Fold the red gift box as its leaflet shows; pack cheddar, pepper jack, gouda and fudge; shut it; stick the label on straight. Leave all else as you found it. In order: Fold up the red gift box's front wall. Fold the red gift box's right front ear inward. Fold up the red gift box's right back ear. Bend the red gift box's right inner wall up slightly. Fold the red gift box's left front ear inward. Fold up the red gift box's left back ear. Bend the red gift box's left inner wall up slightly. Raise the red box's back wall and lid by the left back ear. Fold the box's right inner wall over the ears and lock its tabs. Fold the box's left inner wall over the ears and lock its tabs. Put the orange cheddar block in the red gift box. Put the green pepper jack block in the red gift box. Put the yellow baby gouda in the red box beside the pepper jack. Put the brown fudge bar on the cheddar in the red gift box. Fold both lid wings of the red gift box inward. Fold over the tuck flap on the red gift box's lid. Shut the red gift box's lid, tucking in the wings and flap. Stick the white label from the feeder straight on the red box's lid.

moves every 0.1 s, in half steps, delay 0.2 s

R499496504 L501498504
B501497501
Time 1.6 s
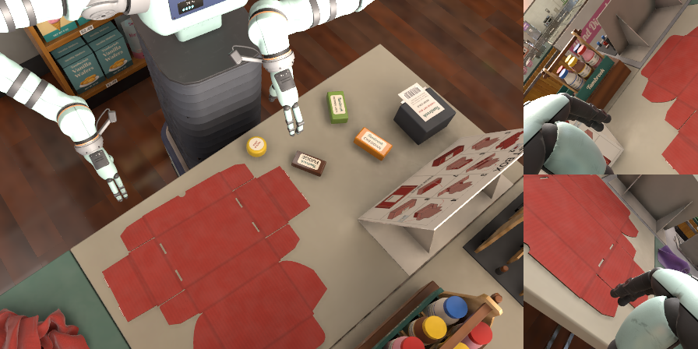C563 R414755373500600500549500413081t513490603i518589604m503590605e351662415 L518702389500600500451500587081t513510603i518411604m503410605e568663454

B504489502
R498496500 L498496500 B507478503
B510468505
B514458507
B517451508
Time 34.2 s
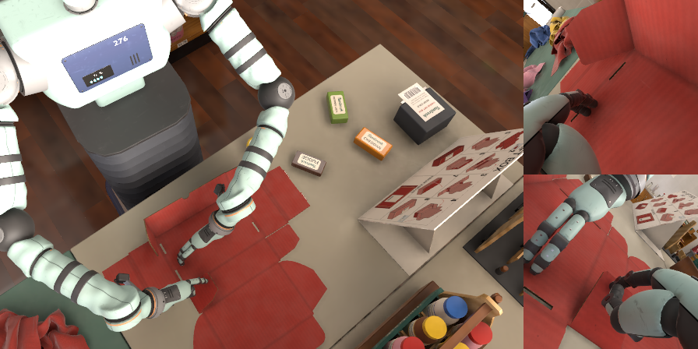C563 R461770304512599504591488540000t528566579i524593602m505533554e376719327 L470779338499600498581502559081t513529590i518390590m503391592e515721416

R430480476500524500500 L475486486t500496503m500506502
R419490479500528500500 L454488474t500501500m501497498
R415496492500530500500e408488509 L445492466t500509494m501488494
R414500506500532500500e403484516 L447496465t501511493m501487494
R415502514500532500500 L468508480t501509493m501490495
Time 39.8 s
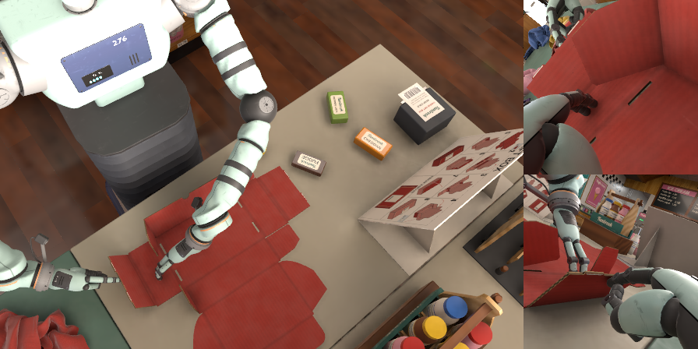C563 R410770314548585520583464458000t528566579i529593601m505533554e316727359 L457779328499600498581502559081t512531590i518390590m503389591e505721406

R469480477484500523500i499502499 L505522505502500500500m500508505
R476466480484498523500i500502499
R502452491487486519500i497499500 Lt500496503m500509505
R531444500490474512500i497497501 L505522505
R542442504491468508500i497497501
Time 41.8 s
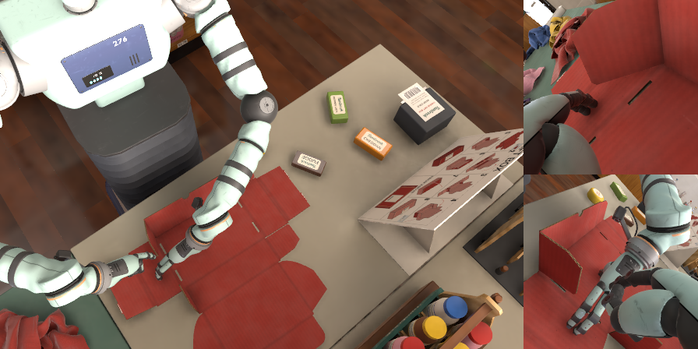C563 R435752313502600501586498552000t528566579i524592602m505533554e348711325 L457779328499600498581502559081t513531589i518390590m504389590e505721407

hold
R502498500
hold
Rt500493509i499503499m500500504
Rt499465525i497509495m500507523
Rt493431525i495514491m499533542
Rt487415505i494515489m499563537
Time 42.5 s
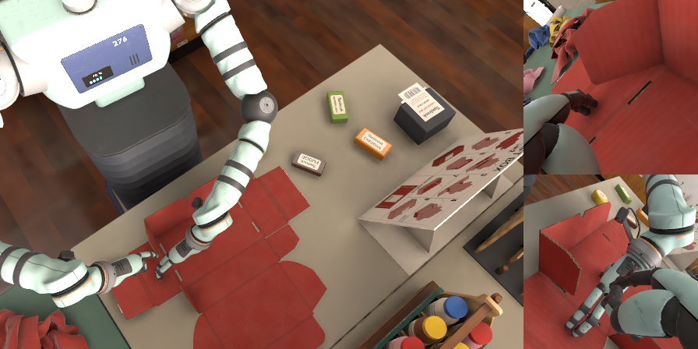C563 R436753314501600501585499553000t528563583i524594601m505533556e350711325 L457779328499600498581502559081t513531589i518390590m504389590e505721407

Rt487433490m499572515 Lm500512507
Rt492460482
Rt495483488m500525492
Lt501495504
hold
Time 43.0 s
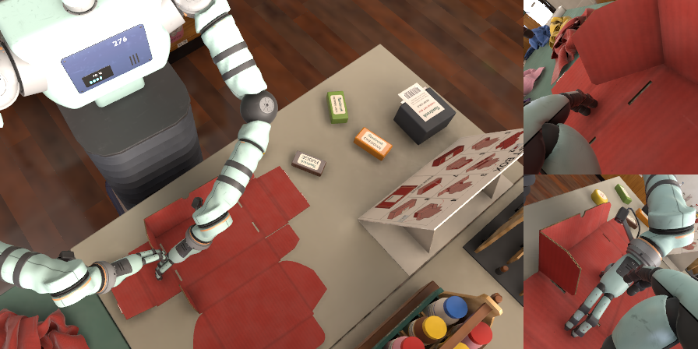C563 R436753314501600501585499553081t515473593i518610590m504606593e350711325 L457779328499600498581502559081t513531589i518390590m504389590e505721407

L505514507
Rt498500499 L508500509
Rt499500500 L517482513
Rt500500499 L531464525t501497503m500511505
L545446536t500501500m500502501
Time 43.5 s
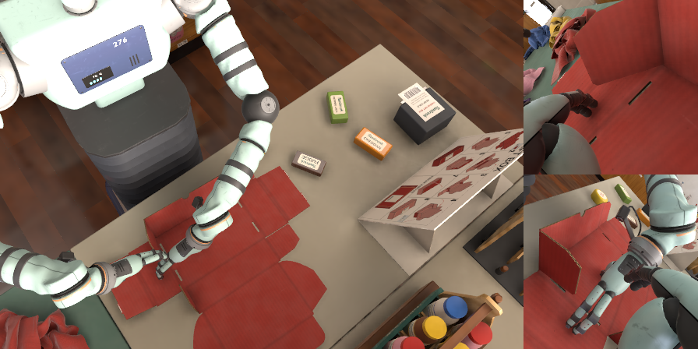C563 R436753313501600501585499553081t512469589i518610590m504610591e350711325 L458778329499600499581502559081t513529591i518390590m503393593e506721407

L559436544t499504497m500492496
L567432551m500490494
L569432552m500492495
R516500511 L568442556500500502500m500496497
R549502535 L564456567499500504500t500501499m500498499
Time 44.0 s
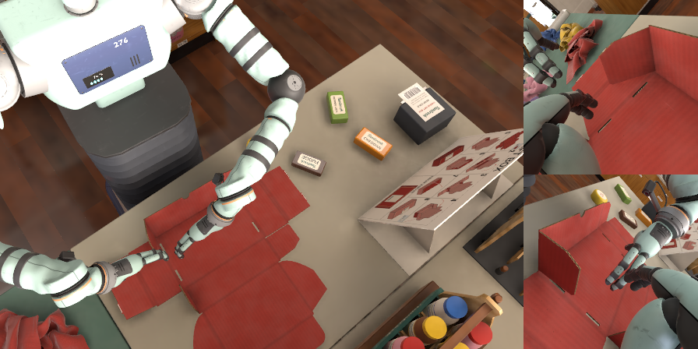C563 R436753314501600501585499553081t513469589i518610590m504610591e350711325 L473763339499600498581502559081t513530590i518390590m503392593e521714417

R575500553 L560470580497500507500
R582500560 L558484591496500509500
R582500560 L555494598496502511500
R580500558 L553498598494502511500
R577506555 L553500598494500511500
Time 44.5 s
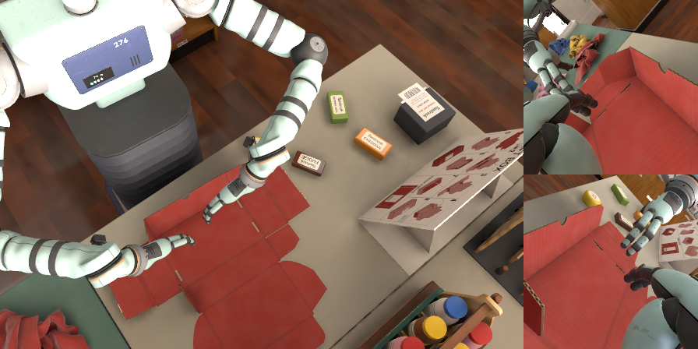C563 R452753325500600501585499553081t513469589i518610590m504610591e361714324 L489755359494600494580508559081t513531589i518390590m503389591e535708439

R575516553 L551500598494500511500
R566532549 L549500597494502511500
R557554542 L546502593496502509500
R545564534 L534510583495500507500
R529562523 L515520566497500507500
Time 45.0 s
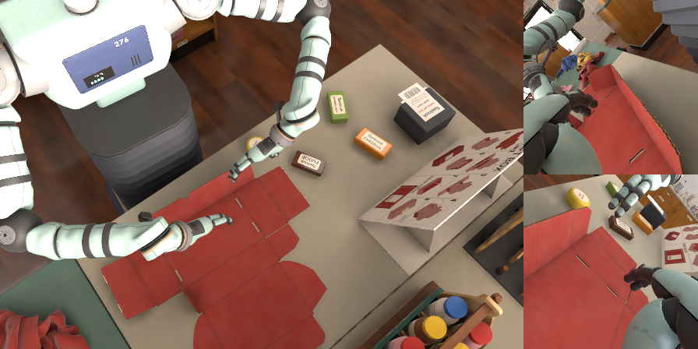C563 R473759339500600501585499553081t513469589i518610590m503610591e381718327 L503755386484598487579520558081t513531589i518390590m503389591e537703471

R514558512 L501524547
R503554504 L493520526
R498544498 L492512514
R498532498 L495504505500500500500
R496522501
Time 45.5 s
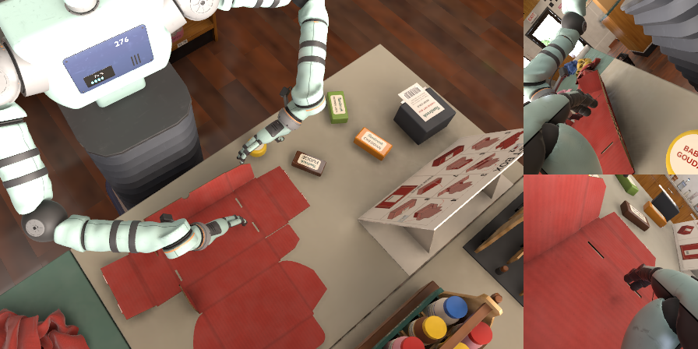C563 R480776343500600501585499553081t513469589i518610590m503610591e389726335 L506761399481597485578524557081t513531589i518390590m503389591e534701485

R496516503
R496518501t500500501
R498520500t501500501
R498522500
Rm500498503
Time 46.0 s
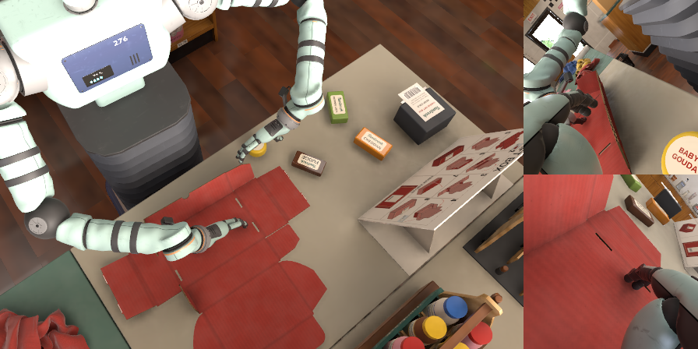C563 R480780343502600501585498553081t512468588i517610589m503612589e389728337 L505761400481597485578524557081t513531589i518390590m503389591e534701486

Rt501501501
Rm500497504
L500498500
Ri500499501m500496505 Lt503498501
Rt500501502m500495505 Lt524483509i501497498m500497500
Lt548455506i503495496m500494500
Lt554427491i504493494m500486497
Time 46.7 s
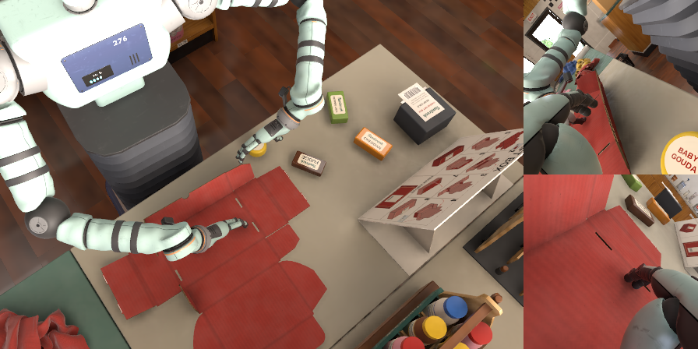C563 R480780343502600500585498553081t513468588i518611589m504613589e390728337 L505761400481597485578524557081t514531589i518390590m503389591e534702485

Rt500502502m500494505 Lt531410472i503494495m500487496
Lt497419465i502494495m500489495
Lt479447476
Ri501499500m500493506 Lt482477490i501500501m500500501
Lt488495502i501507507m500516513
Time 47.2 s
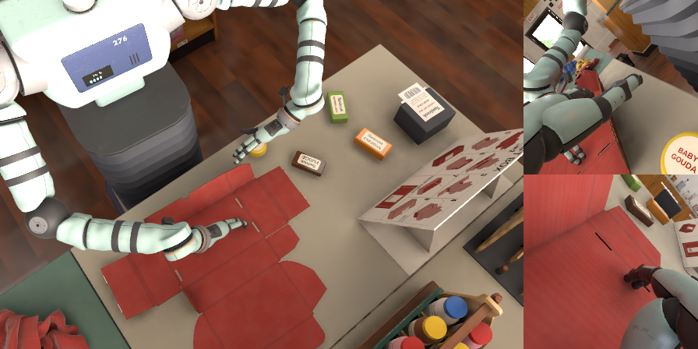C563 R480780343502600500585498553081t513468588i518610590m504612589e390728337 L505761400481597485578524557040t567429567i522381582m503372586e534701485

Lt490506511i502514513m501564518
Rt500502503i500499500m499492506 Lt484513515i502518514m501591487
Lt478516513i501520513m501576457
Ri499500500 Lt482512507
Rt500503503m499491506 Lt489505501i500510505m500507474
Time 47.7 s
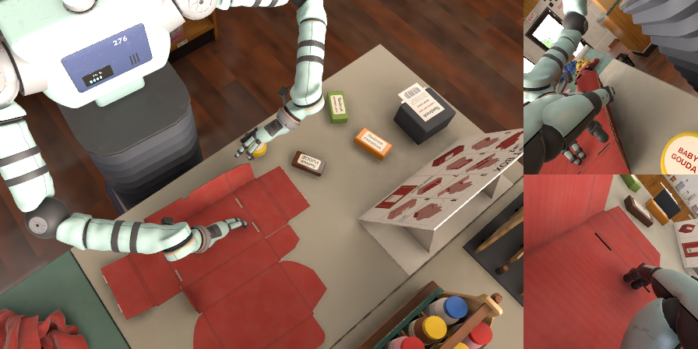C563 R480780343502600501585498553081t513468588i518609590m504612590e389728337 L505761400481597485578524557000t543424575i524395595m504448596e534701485

Lt496502500
Lt499502501m500500495
R491522498m500490506 L495498495t500503501
R480522490 L486498488
R472522483 L479498484t499501500
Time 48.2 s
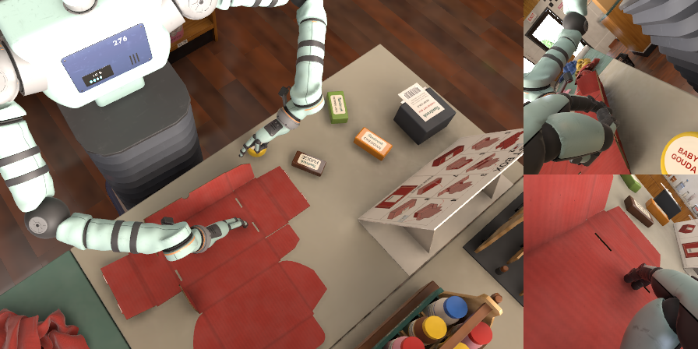C563 R480780343502600501585498553081t513468588i518610589m503612590e389728337 L505761400481597485578524557000t528433579i524407602m504467556e534701485

R466522480m500488507 L476496482
R466522480m500487507 L477496484
R473522485t501503504i500500501m500486507 L481496487
R480522490 L488498492
R486522492m500485507
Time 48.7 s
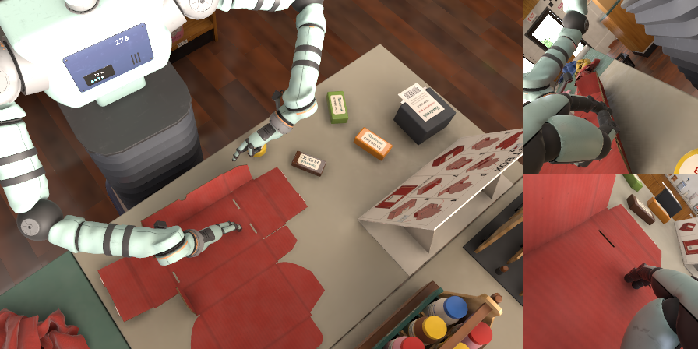C563 R475780340502600500585498553081t512469588i517610589m503614590e385728336 L500761396481597485578524557000t527435580i524408602m504467554e534704483

Rm500484507
Rt501503503i501499501m500484507
Rm500483507
hold
Ri500498501m500482508 L497498496
L497498494
Rm500482508 L497498494
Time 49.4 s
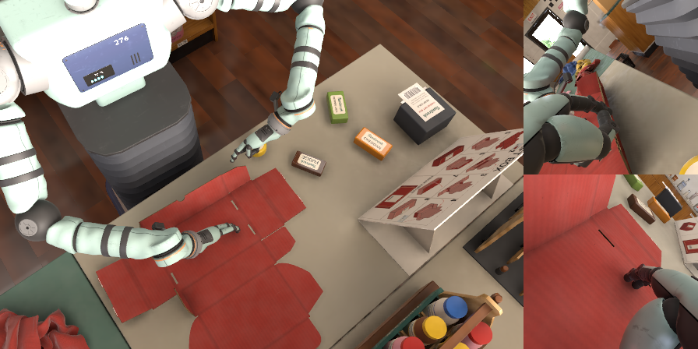C563 R475780340502600500584499554081t513468589i518611590m503613589e384728335 L500761396480597485578525557000t527434580i524408602m504467554e534704482

Rm500481508
hold
Rm500480508
Rt500504503
L500512500
Rm500480508 L505532503
L509540506
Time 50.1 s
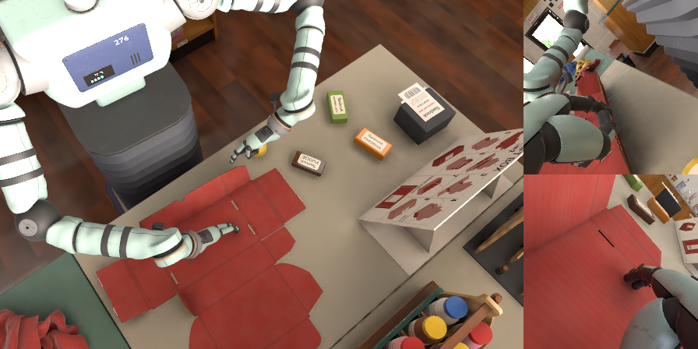C563 R475780340502600500584498554081t513468588i518610590m503612590e384728335 L499762395480597485578525557000t527434580i524408602m504467554e534704481

Rm501480509 L509540506
Rt500504504m501479509 L510536500
L511528492
Ri499499500 L512508477
L513488459e510500466
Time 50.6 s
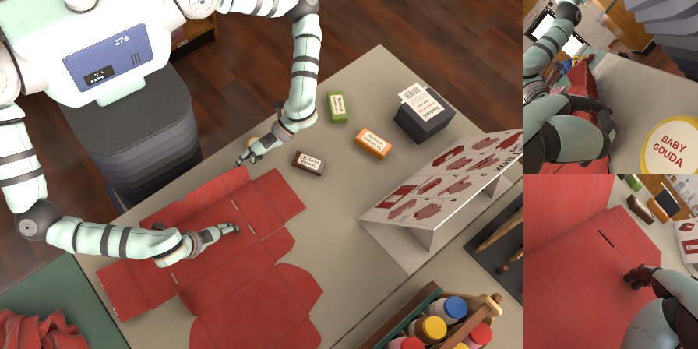C563 R475780340502600501585498553081t513468588i518610590m503612590e384728335 L502773396480597485578525557000t527434580i524408602m504467554e532711482

L510480447
Rm500479509 L505480442
Rt501504505i500501500 L497484440
Rm500478509 L487488439i499499500
L475492444
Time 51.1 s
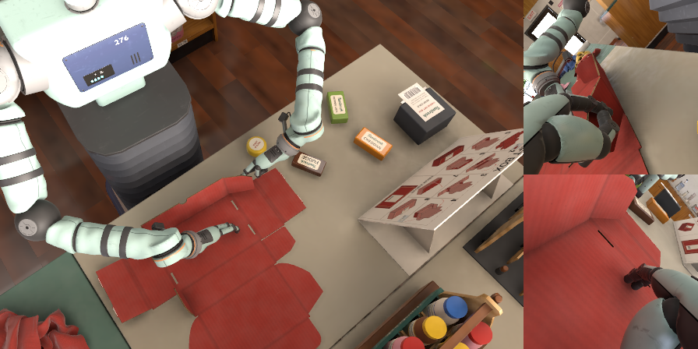C563 R475780340502600501585498553081t513468588i517609590m503611590e384728335 L505770384480597485578525557000t527434580i525409602m504467554e533713472

L464498448i499498499
L455506458i499498499
Rt500504504 L450512471
Rm500478509 L450514483
L454516494i500498499
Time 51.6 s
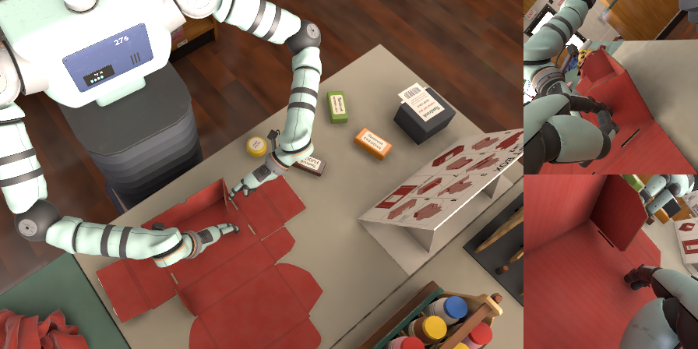C563 R475779340502600500584498553081t513469589i517610590m503611590e384728335 L497770371480597485578524557000t527434580i524409602m504467554e533717459

L464514501
Rt500504503 L476510502
L499492504502494500500i501499500
Rm501478509 L524468508502484498500
L536456518503478495500
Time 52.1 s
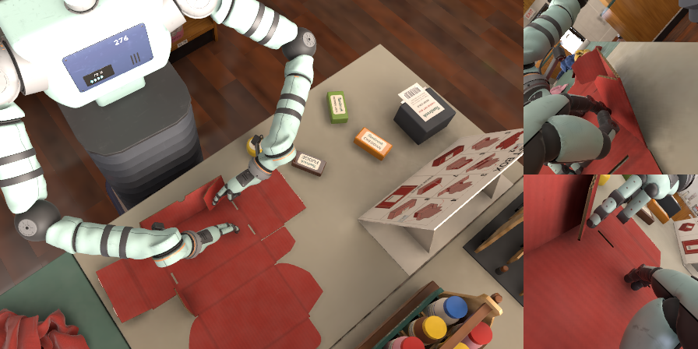C563 R475779340502600500584498553081t513469589i517610590m503611590e384728335 L488774370480597485578524558000t527434580i523407601m504467554e530721456

L536454530507474495500
L534462538509470492500i501501500
L531472543509468492500
Rt500505504 L532484531507468497500i500501500
L534492510504466499500
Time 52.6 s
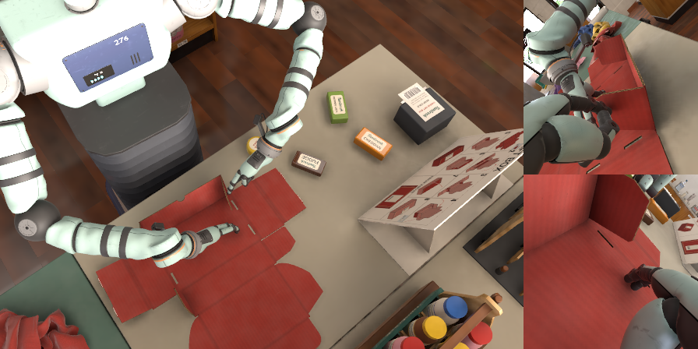C563 R475779340503600501585497553081t513469588i517610590m504611590e384728335 L498764378490599487562517576000t527434580i524407602m504467554e536709467

L537500491502466500500
Rm500478510 L536504477502466498500
L537506471502466498500
Rt501505505 L539504470502466500500
L540504472502466500500
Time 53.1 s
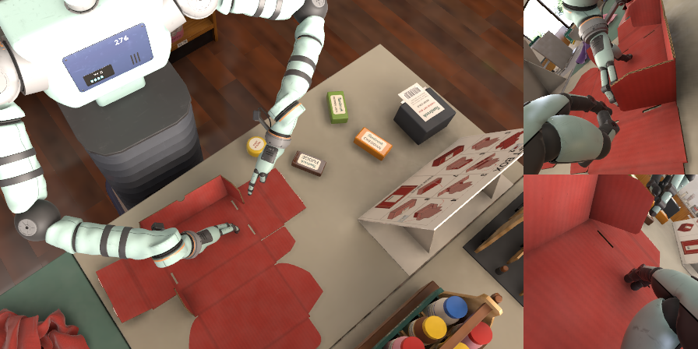C563 R475779340503600501585497553081t513469588i517610590m503611591e384728335 L508763378495599487534514593000t527434580i524408602m504467554e536705473

L539506470502466498500
Rm501478508 L539512468502470498500
L540516466500476498500
L542524464500486498500
L544530461
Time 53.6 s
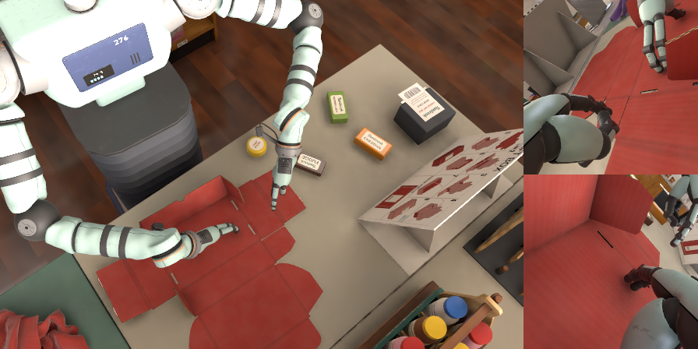C563 R475779340503600501585497553081t513469589i517610590m503611591e384728335 L520766371498599488505512599000t527434580i524408602m504467554e534712470

L536528467
L528520474
Rm500478507 L514510485
Rt500505505 L503504493
hold
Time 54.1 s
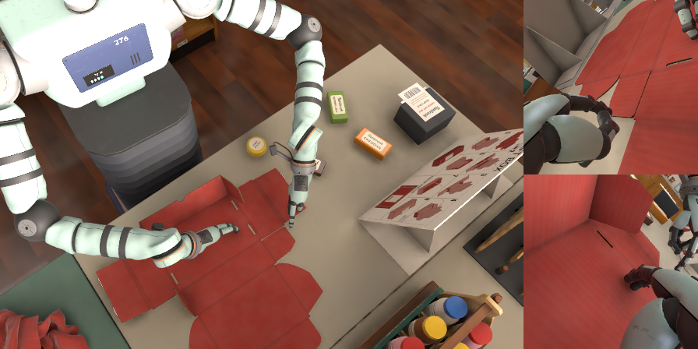C563 R475779340503600501585497553081t513469589i517610590m504611591e384728335 L530773363499599488501512599000t527434580i524408602m504467554e533715462

hold
L502516500
L504532501
L500528502
L496518499
